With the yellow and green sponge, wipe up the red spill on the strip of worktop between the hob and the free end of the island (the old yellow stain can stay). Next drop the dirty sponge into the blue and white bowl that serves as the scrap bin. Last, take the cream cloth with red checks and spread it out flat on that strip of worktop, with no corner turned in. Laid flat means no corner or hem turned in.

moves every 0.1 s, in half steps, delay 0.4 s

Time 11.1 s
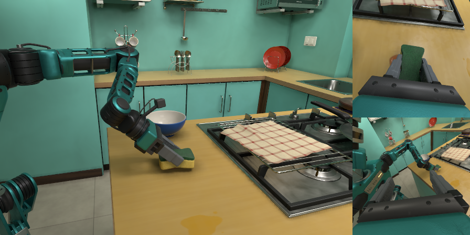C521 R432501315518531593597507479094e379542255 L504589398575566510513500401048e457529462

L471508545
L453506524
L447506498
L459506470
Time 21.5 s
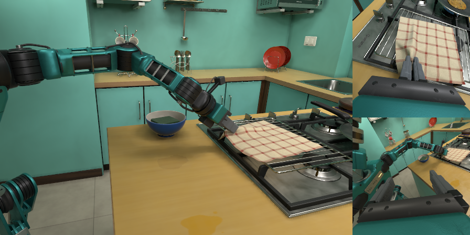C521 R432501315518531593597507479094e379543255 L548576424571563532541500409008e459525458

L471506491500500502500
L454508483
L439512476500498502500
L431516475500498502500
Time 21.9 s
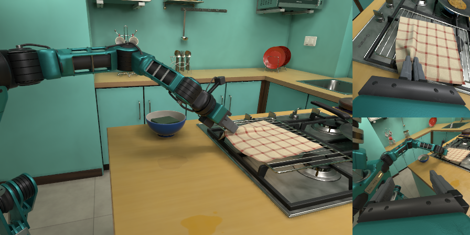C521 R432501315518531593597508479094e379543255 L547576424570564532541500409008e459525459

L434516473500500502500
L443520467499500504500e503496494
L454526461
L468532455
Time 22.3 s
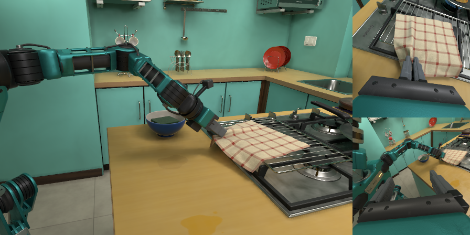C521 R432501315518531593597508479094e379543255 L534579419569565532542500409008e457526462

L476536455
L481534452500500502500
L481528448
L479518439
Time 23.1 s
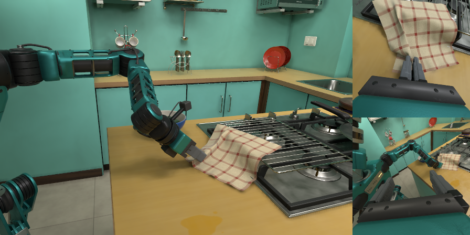C521 R432501315518532593597507479094e379543255 L519590399568566532542500409008e464529449

L454502444
L443504457500500502500
L433504467
L430502473498500502500
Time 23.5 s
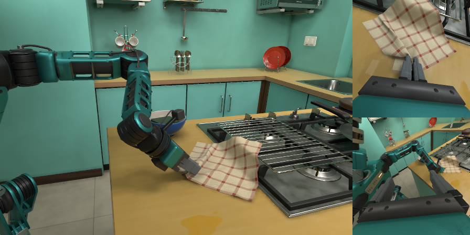C521 R432501315518531593597508479094e379543255 L513591384567567531542500409008e468530436

L430502474498500502500e504500468
L429502476e505488462
L431502479499500504500e505478454
Re500502500 L448502484e503476462
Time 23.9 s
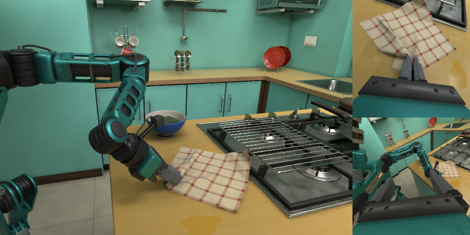C521 R432501315518531593597507479094e379543255 L499591376566568530542500409008e470532429

L467502490500498502518e501488474
L483502495
hold
hold
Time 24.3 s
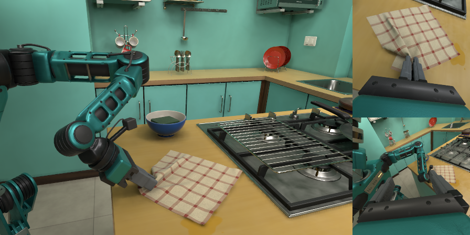C521 R432501315518531593597508479094e379543255 L485592372565569530542500409008e471528421

L502498500
L502490502
L499480506500500500497
L497470516e499466516
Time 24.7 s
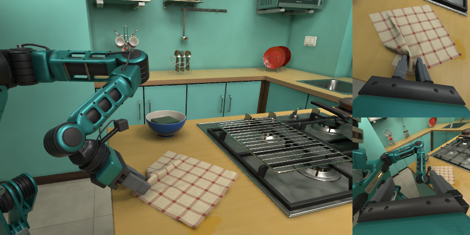C521 R432501315518531593597507479094e379543255 L482592371565570530543500410026e471528419

L499462528500500500491e496454524
L498468544e494464544
L496482552500500500497
L498490542
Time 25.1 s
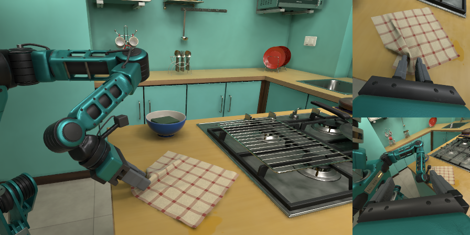C521 R432501315518531593597508479094e379542255 L482588373565570530543500409023e470524421

L499494526
L500496512
hold
hold
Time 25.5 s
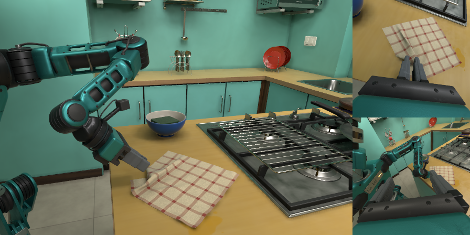C521 R432501316518531593597507479094e379542255 L482583382565570530542499409013e469519431

hold
L499504494500510502500
L496508489500522502500
L495512485500530502500
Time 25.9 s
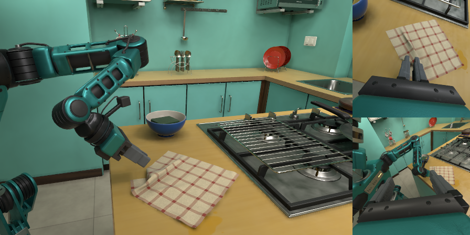C521 R432501315518531593597507479094e379542255 L482582384565570530543500409013e469519433

L494514480499534504500
L494514480499536504500
L493514482499536504500
L496522487499528504500e494502519
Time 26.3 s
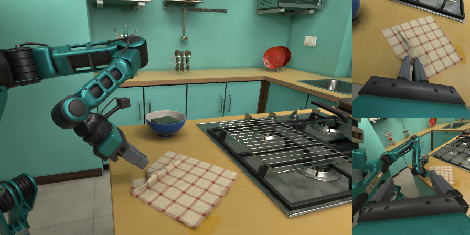C521 R432501315518531593597507479094e379542255 L481584381568571518526500403013e468519435

L500528490500518502500e499504506
L501528494
L500526498
L494516499500492502500
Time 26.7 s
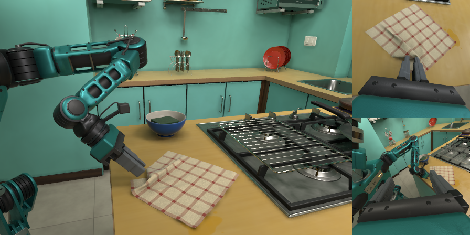C521 R432501315518531593597507479094e379543255 L480589378568573502503500400013e467520439

L487506495499484506500
L477506492499476508500
L471506492499470508500
L469506492498468510500
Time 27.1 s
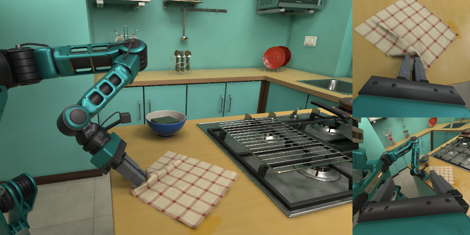C521 R432501316518531593597507479094e379542255 L479592377568573502503500400013e468522438

L469506492498468510500
L471502492498470510500e503506460
L475496493499474508500
L491476502500484502500
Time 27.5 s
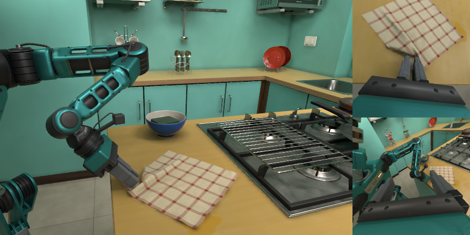C521 R432501315518531593597507479094e379543255 L474592375563576515524499403013e470524429

L509458518503494496500
L528458536503498493500
L536470545504500489500
L529482540504500489500
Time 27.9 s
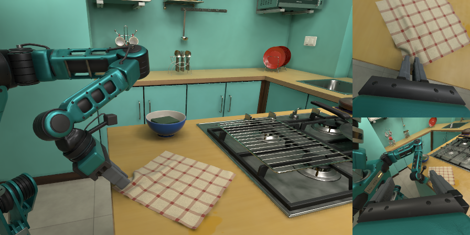C521 R432501315518531593597508479094e379543255 L470590374556579525541500409013e470524423

L520488526503500493500
L510494512
hold
hold
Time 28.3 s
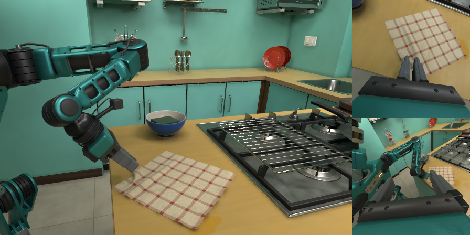C521 R432501315518531593597507479094e379543255 L476583383562574527541499409013e469520432

L504508501500496500500
L507520503500494502500
L511534504500492502500e503512496
L511542506500490502500e503518494
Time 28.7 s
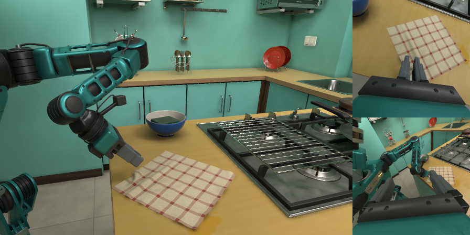C521 R432501315518531593597507479094e379543255 L477583384562573528541500409013e468520434

L507538503e503514494
L502528502
L498512510500504502500
L496506524499506504500
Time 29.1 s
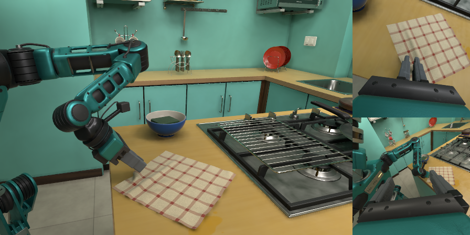C521 R432501315518531593597507479094e379543255 L480590385559574532547500412013e469523433

L497506538497512504500
L495506550497516506500
L496506556499516506500
L498506555499516506500
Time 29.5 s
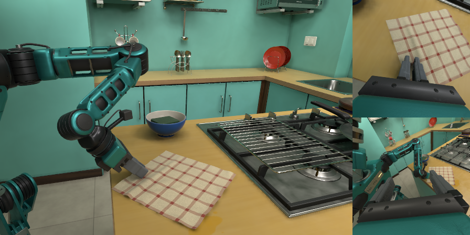C521 R432501315518531593597507479094e379543255 L479592388560575529544500410013e468524436

L502506553499518506500
L504506554499520508500
L506506554499520508500
L508506552501518506500
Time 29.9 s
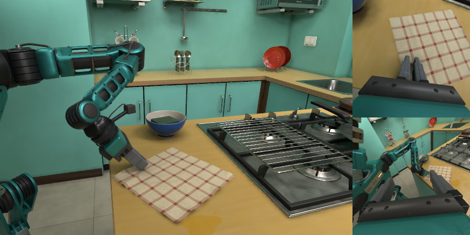C521 R432501315518531593597507479094e379543255 L479592398560577521534500406013e462524453

L508506542501516506500
L506504532499512504500
L504494521500506502500
L504478511500502502507
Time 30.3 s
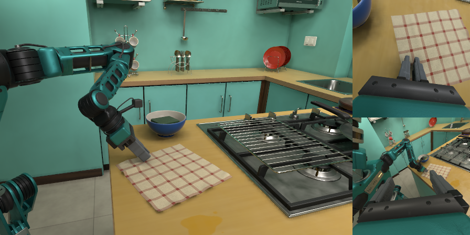C521 R432501315518531593597507479094e379543255 L480592409559580512520500402013e448526472

L511452504500500498500
L522432504501500496531
L541424500502500490500
L558422495503500486540
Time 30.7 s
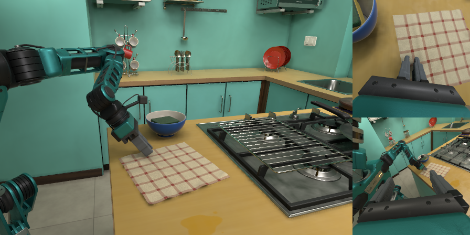C521 R432501315518531593597507479094e379543255 L481590413558581508514500401013e439529480

L567422492503500484540
L569422493503500484540
L563426491503500484540
L554436492503500486540
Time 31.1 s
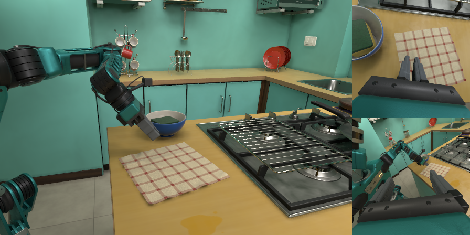C521 R432501315518531593597507479094e379543255 L490574413563577509514500401013e439527480

L540454493500500490540
L523472496499500494540
L510488500501500496540
L504496501500500498532
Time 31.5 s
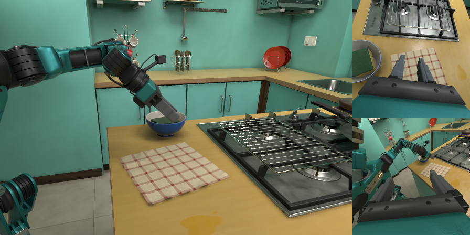C521 R432501315518531593597507479094e379543255 L503558412571569511514500401044e443523476

hold
hold
hold
hold
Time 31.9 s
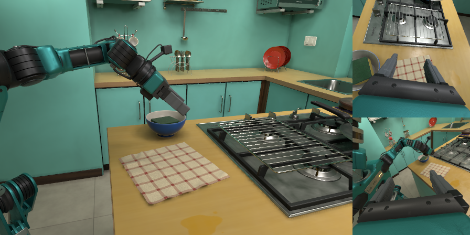C521 R432501315518531593597507479094e379543255 L507555411574567511514500401080e444522475

hold
hold
hold
hold
